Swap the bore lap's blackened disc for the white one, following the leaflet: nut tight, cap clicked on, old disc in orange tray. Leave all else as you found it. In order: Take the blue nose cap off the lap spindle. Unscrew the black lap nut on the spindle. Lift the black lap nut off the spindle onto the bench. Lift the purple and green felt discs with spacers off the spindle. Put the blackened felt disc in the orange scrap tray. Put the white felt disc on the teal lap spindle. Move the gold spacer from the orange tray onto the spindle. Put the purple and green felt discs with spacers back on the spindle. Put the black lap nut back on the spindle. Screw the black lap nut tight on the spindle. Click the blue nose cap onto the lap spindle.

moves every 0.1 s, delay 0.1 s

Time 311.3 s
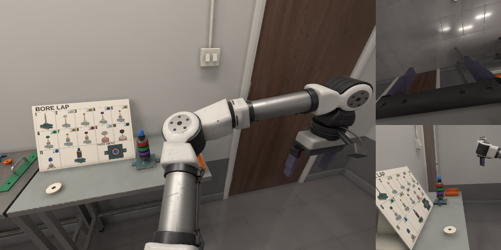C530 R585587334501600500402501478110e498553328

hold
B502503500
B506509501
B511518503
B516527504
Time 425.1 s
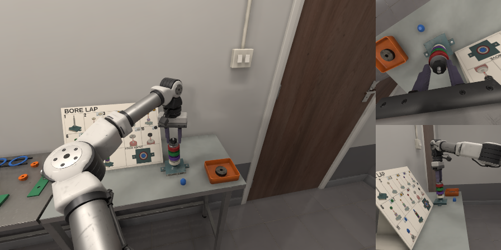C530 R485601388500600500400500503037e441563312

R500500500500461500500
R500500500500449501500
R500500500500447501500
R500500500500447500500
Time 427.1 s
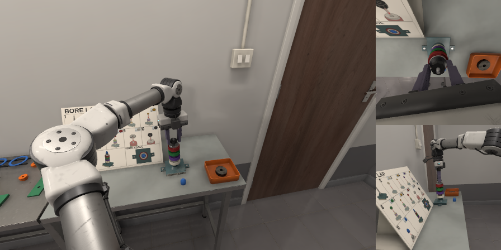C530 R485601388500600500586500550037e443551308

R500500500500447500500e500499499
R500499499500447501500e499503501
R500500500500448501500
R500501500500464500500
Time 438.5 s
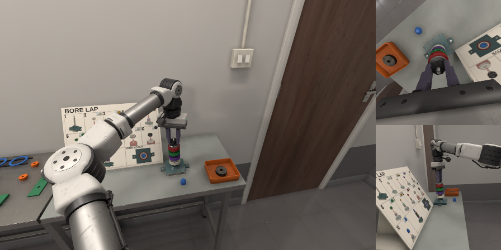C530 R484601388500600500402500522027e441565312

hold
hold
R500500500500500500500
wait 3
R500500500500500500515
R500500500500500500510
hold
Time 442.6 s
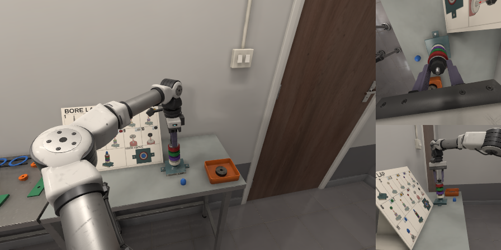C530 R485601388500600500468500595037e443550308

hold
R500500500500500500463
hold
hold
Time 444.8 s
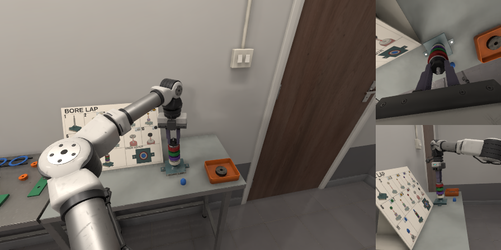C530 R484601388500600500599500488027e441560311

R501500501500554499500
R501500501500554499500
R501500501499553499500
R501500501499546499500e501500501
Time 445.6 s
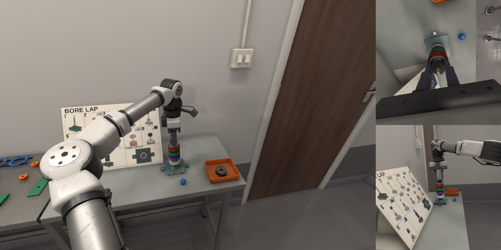C530 R484601388499600501515501401027e441561311

R501500501499519499500
R501500500499519499500
R501500500499519499500
R501500500499519499500
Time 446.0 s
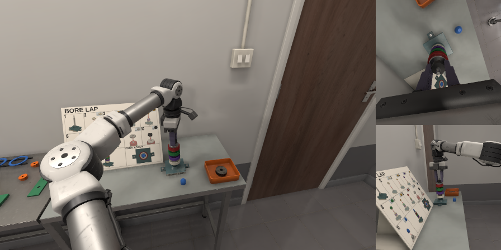C530 R484601388499600501487501401027e441562311

R501500501499519499500
R501500500498519499500
R501500500499519499500
R501500500499518500500
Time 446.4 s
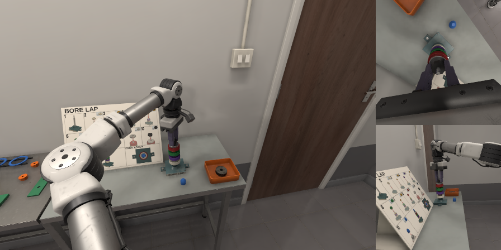C530 R484601388500600501460501408027e441563312

R501500500499518500500
R501500500499519500500
R501500500499519500500e502495500
R500500500500499500500e500500500
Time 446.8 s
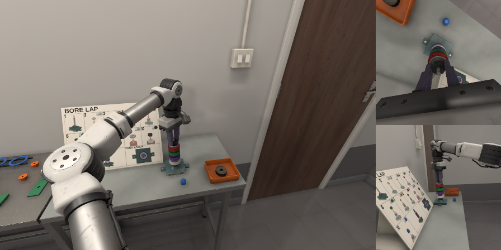C530 R485601388500600500438500421028e441564312

hold
hold
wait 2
R500500500500503500500
R500500500500505500500
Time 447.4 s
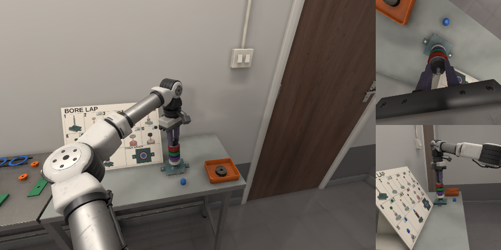C530 R484601388500600500441500419027e441564312

R500500500500505500500
hold
hold
R500500500500503500515
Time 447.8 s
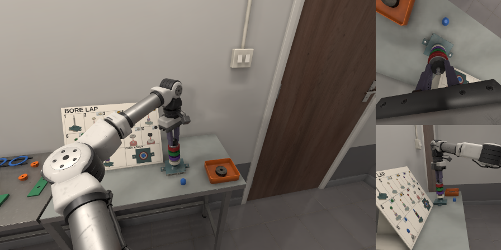C530 R484601388500600500440500420027e441564312

hold
hold
hold
hold
hold
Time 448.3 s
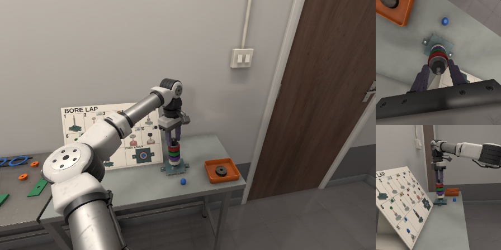C530 R484601388500600501438500421042e441564312

hold
hold
R500492500499501500500e503490499
R500484500499502499500e505481498
R501475498500503500500e505479496
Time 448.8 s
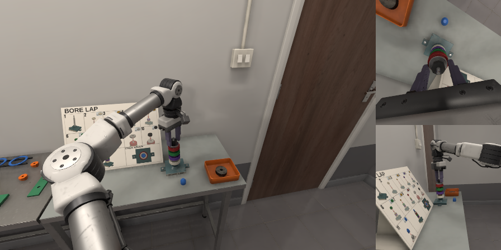C530 R484600388500600500437500422042e441563312

R502474495500504500500
R504486490500505500500
R507503485500506500518
R509523480500507500500
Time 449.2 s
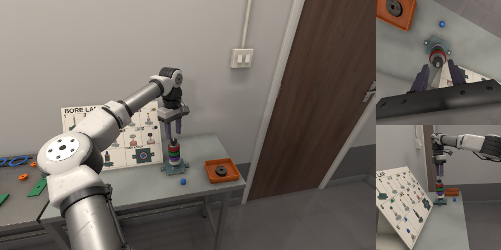C530 R485591386500600500433500426042e442556310

R511538477500508500500
R511546475500509499500
R512548475500509499500
R512547476500508500500
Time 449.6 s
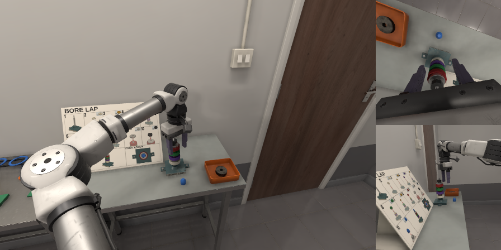C530 R490605376500600500425500434060e435563306

R511544477499507500500
R508533483499505500500
R505521489500503500500
R502509494
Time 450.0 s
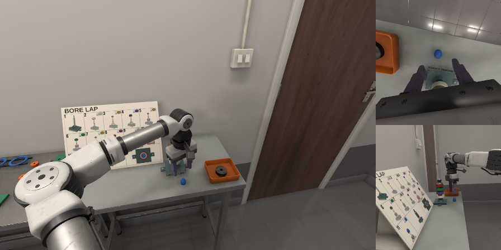C530 R494623367500600500418500442060e431571304

R500503498500501499500
hold
hold
R500506501500500500478
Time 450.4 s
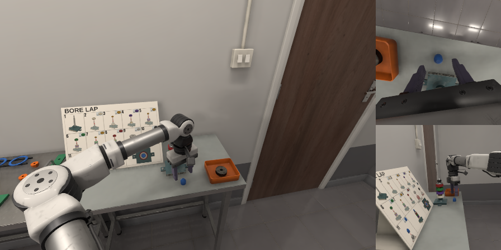C530 R495626366501600500417501444060e430573303

R501514501
R501519500
R500520499
R499518500
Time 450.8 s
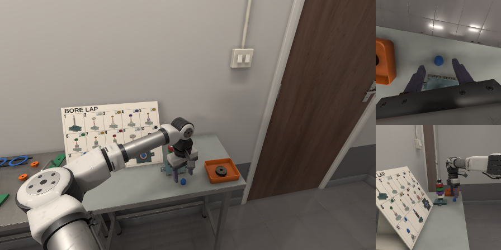C530 R495631366501600500417500444056e430575304

R500515500
R500509500
hold
hold
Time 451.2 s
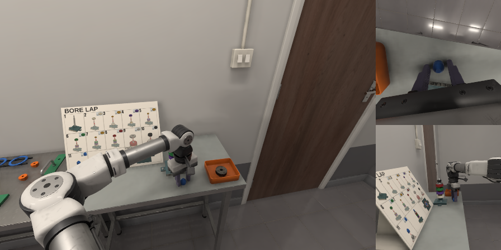C530 R495637366500600500417500444038e429578304

R500499500500500500462
hold
R500500500
hold
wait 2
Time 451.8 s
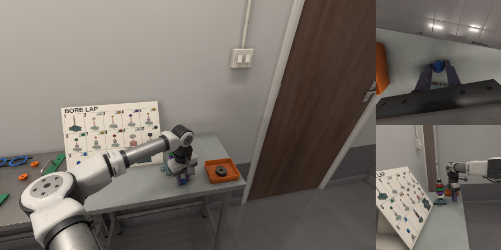C530 R495637366500600500417500444023e429578304

hold
hold
R500493500
R500483500
R500468501
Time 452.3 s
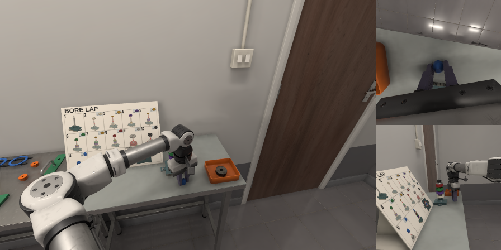C530 R495636366501600500417500444023e429578304

R499457501499499501500
R499449503
R499447504500500500500
R498446506
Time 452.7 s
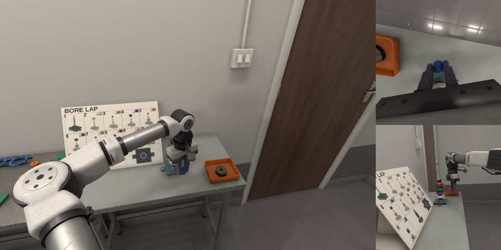C530 R494619367500600500418500443023e431569304

R496447508
R494450513
R492456519
R489470524
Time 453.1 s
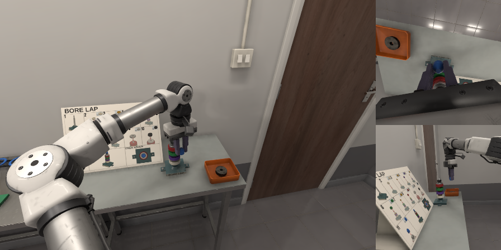C530 R493597370500600500418500443023e435558304

R487485528
R485497532
R485503533
R489508523
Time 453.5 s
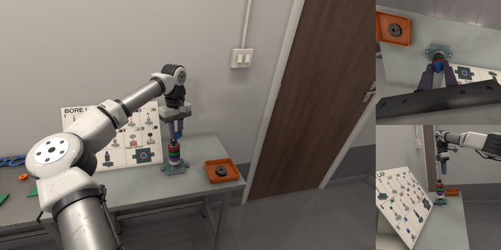C530 R488588382500600499418500443023e441555309

R494510512
R498507504
hold
hold
